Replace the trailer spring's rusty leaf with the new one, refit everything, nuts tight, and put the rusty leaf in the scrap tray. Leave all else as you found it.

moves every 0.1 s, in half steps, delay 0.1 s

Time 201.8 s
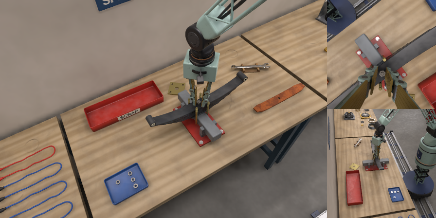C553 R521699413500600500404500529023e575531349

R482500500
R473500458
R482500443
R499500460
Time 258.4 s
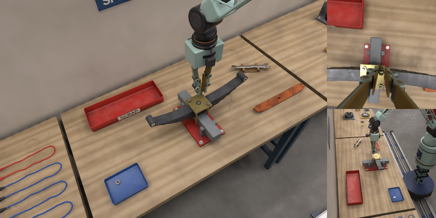C553 R523693421499600500592501539018e578530351

hold
hold
R500510500
R500516502
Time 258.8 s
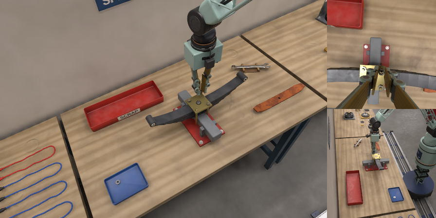C553 R523693421500600501592500539018e577530351

R500520502
R500518500
R500512500
hold
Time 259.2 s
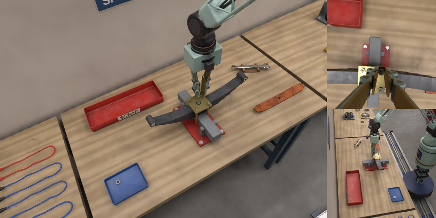C553 R523696421500600500592500539018e576532352

hold
R500502500500534500500
R500502500500568500500
R500502500500580500500
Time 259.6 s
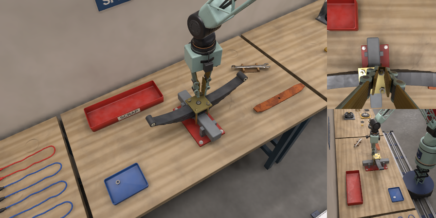C553 R523696421500600500599500515018e576532352

R500502500500580500500
R500502500500566500510
R500502500498534500504
hold
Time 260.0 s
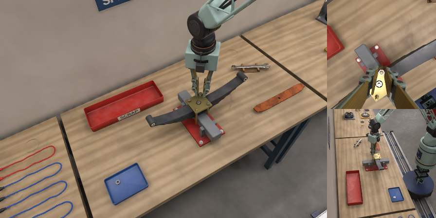C553 R523697421500600500596500471028e576532353

hold
hold
hold
R499502496
R494504483
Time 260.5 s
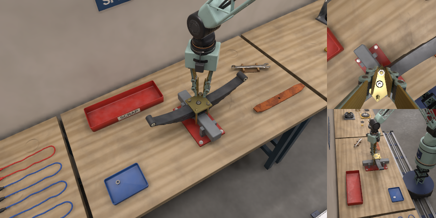C553 R523697421500600500596500471022e576532353

R495504475
R503502476
R512500500
R519500539
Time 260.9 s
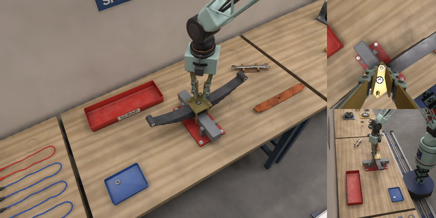C553 R522697417500600500596500471024e576531351

R518500557
R500500542
R482500502
R473500458
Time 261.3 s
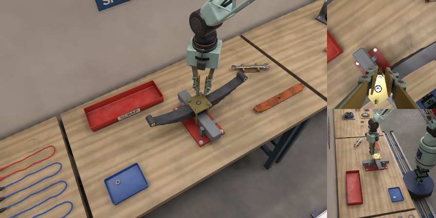C553 R524697425500600499596500471023e576534355

R482502443
R500500458
R518500498
R525500542
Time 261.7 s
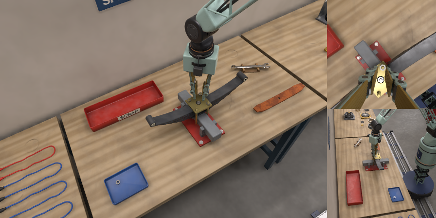C553 R522697416501600500596499471022e576531351

R516502559
R500502542
R482500502
R473500458
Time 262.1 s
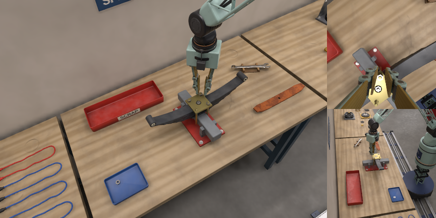C553 R524697425500600499596500471023e576534355

R482500441
R500500458
R518498498
R527498542
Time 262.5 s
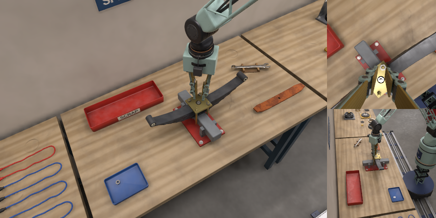C553 R521697417501600500596499471022e575531350

R518502559
R500502542
R482500502
R473500458
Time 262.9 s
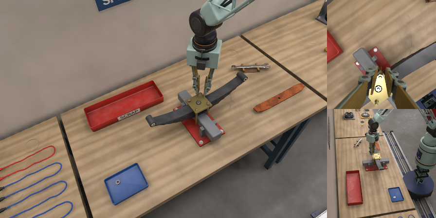C553 R524697425499600499596500471022e576534355

R482500441
R498500455
R518498498
R526500544
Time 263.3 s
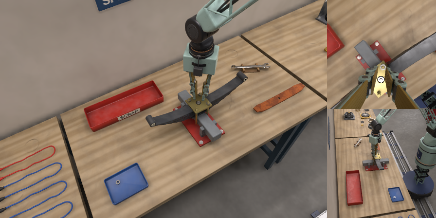C553 R522697416500600500596500471023e576531350

R518502559
R500502542
R482500502
R474500456
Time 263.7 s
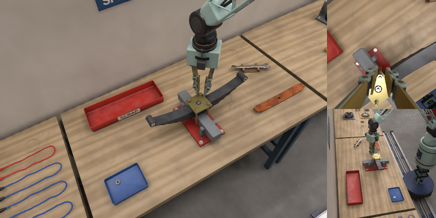C553 R524697425500600499596500471023e576534356

R482500441
R500500458
R518498498
R527498542
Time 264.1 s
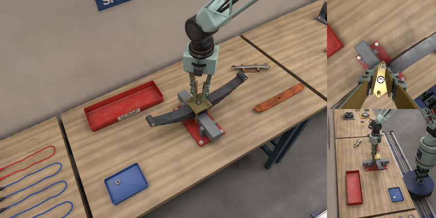C553 R522697417501600500596500471022e575531350

R518500559
R500502542
R482502502
R474500456
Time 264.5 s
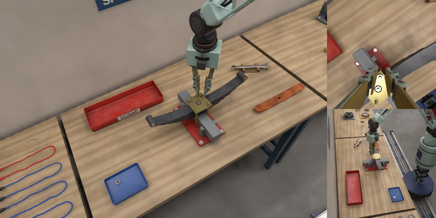C553 R524697425500600499596500471023e576534356

R478500442
R483498461
R491498491
R494498501500500502500
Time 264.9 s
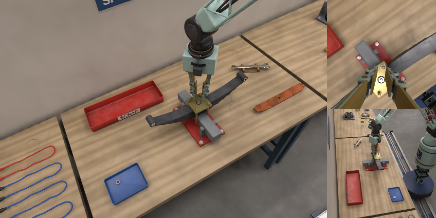C553 R521697417501600500596499471023e574532351

hold
hold
R503500506
R511500512
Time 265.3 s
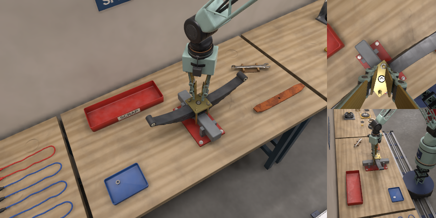C553 R521697417501600500596499470023e574532351

R513500520
R509500521
R504500515
hold
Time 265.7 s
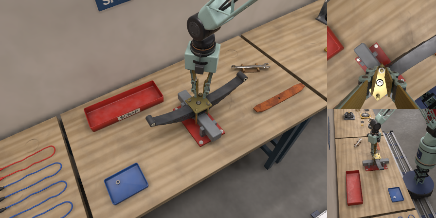C553 R523697421500600500596500471022e576532353

hold
hold
R500502500500520500500
R500504500500536500477
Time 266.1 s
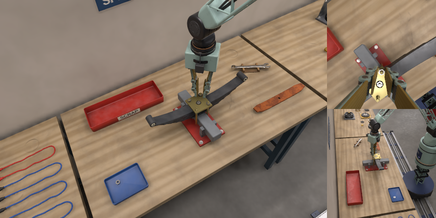C553 R523697421500600500595500469022e576532353

R500504500500528500500
hold
hold
hold
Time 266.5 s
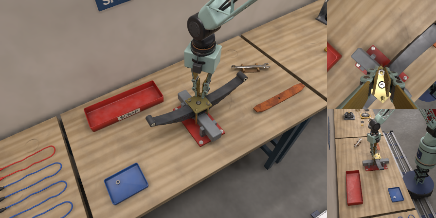C553 R523698421500600500589500454016e576532353

hold
R500498500500534500500
R500498500500568500500
R500498500500582500500
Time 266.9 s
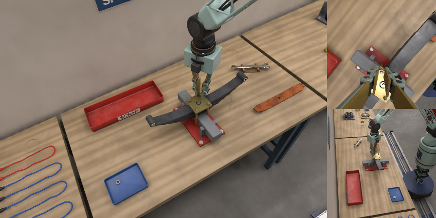C553 R523698421500600500575500433016e576532353

R500498500500582500500
R500498500500582500500
R500498500500582500500
R500498500500584500500
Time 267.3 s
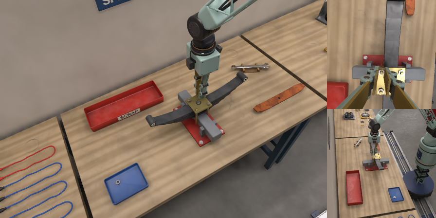C553 R523698421500600500522500403016e576532353

R500500500500584500500
R500500500500574500500
R500500500500542500500
R500500500500514500500
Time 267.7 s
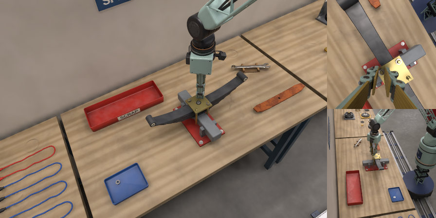C553 R523698421500600500474500403017e576533353

hold
hold
R500500500500502500510
R500500500500502500505
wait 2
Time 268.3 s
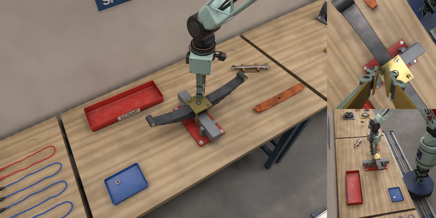C553 R523698421500600500474500404022e576533353

hold
hold
R500472500
R495446495500496500505
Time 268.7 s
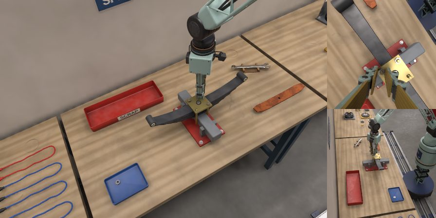C553 R523696421500600500473500404022e576532352

R475438476502482500500
R451456457500466500500
R424468435500450500500
R410476419500436500500
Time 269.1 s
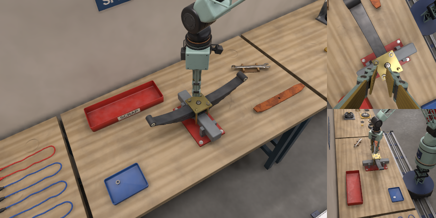C553 R513685412499600501496501400027e575527343

R401480412498430498500
R399480412498430500500
R401480412498430502500
R401482410498430502500
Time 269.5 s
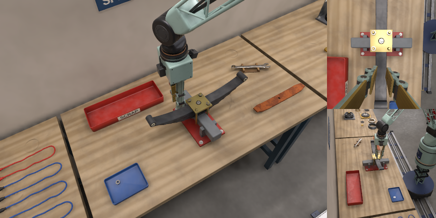C553 R492681394501600501547501412027e565526332

R399490412498430502500
R399498412496430501500
R403514414496432501500
R404534416498434502500
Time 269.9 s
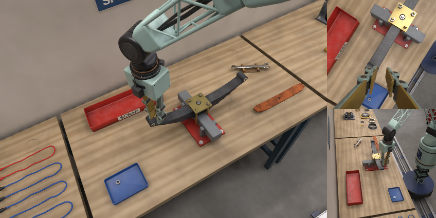C553 R471680374501600501585499447027e553530323

R410558423497438504500
R417576428497442504500
R422588433497446504500
R424590433497448504500
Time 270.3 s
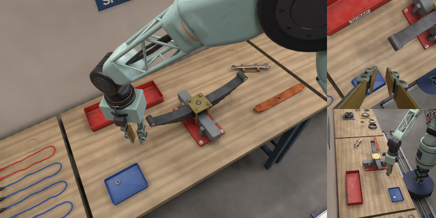C553 R452695359502600501599498489027e537540318

R426590433497448504500
R426592435497448506500
R426590435499448506500
R431582440499452506500
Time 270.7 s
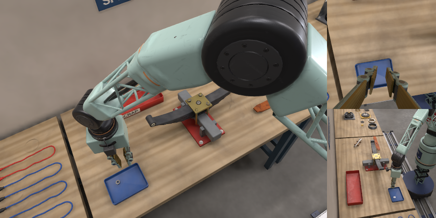C553 R436714344502600500596498528027e521555313

R450564455499464504500
R467544473499478504500
R484522488499490506500
hold
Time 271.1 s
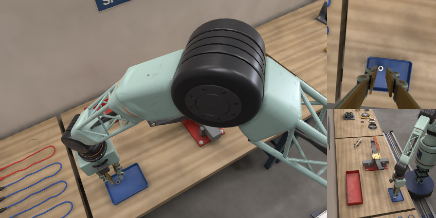C553 R428724337501600501589498546027e513563310

hold
hold
hold
hold
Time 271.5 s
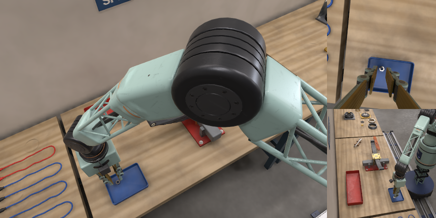C553 R428724337500600500589500546027e514562310

R502522502
R502544502
R500550500
R500536500
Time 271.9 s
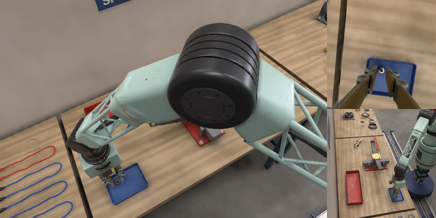C553 R429731337500600500589500546027e511566311

R500520500
R502510500500500500472
hold
R500500500
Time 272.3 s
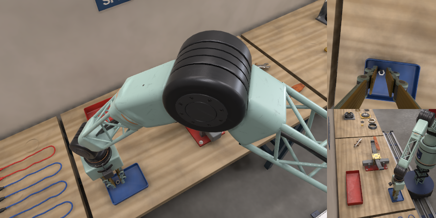C553 R429734337500600500589500546023e510568312

hold
hold
hold
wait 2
R500480500
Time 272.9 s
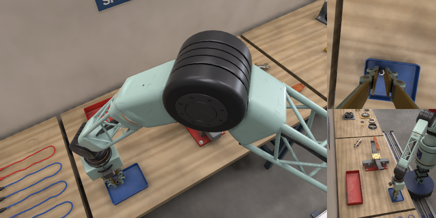C553 R429734337500600500589500546018e510568312

R502458500
R507442505
R515442512
R537436527498502498500
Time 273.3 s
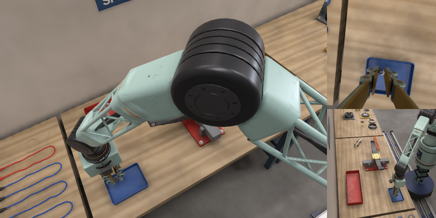C553 R430724338499600501589500546018e515561311

R557426542498504498500
R572418552498504500500
R577416557498504498500
R581414557
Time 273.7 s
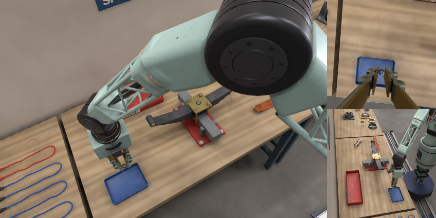C553 R444707349497600500590502543018e530546315

R581416559501504494500
R583416560501504494500
R581418559
R586426562499504496500
